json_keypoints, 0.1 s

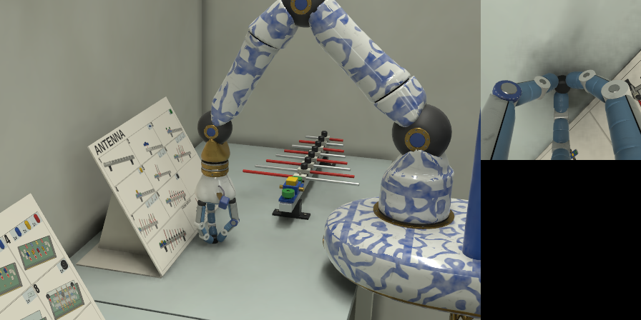R 483 -14 18, -1 -1 -100, 100 0 -1, 12, tips 0 -12 146, 13 8 146, -13 8 146. Base. Camera 33 1409 713, 25 -91 -33, -96 -27 2
{"arm": {"points": [483.8, -13.2, 138.2, 466.8, -13.8, 18.3, 499.1, -13.9, 18.1], "thumb": [0.0, -12.1, 146.2], "index": [13.2, 7.5, 146.4], "middle": [-13.0, 7.8, 145.8]}, "base": [0.0, 0.0, 0.000]}

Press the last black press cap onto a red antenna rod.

{"arm": {"points": [483.3, -14.8, 155.9, 472.5, -15.5, 36.0, 492.5, -15.5, 35.8], "thumb": [0.0, -1.6, 140.6], "index": [-0.8, 0.2, 138.4], "middle": [-0.5, 0.2, 138.5]}, "base": [0.0, 0.1, 0.000]}
